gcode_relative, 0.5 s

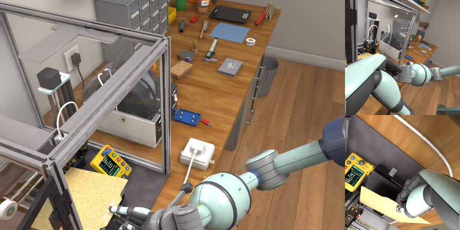R 581 9 119, 100 1 2, 2 -1 -100, 0, tips 15 41 124, 24 50 125, 6 51 124, -10 43 56. L 334 168 303, -47 -60 -65, -77 63 -2, 96, tips 15 12 123, 21 -106 124, 4 -106 125, -13 -107 122. Camera 283 348 812, 30 -69 -66, -92 -40 0

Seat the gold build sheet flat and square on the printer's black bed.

T1 G91 G1 X4.9 Y1.0 Z-0.5
